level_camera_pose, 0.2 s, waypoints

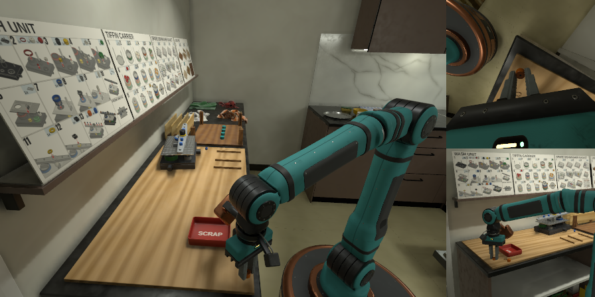R 70 519 393, 0 100 0, -79 0 -61, 18. Camera 579, 1 42 91, 100 -2 0
R518630348500600500421500439018

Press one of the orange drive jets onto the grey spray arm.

R518625348500600500421500439009
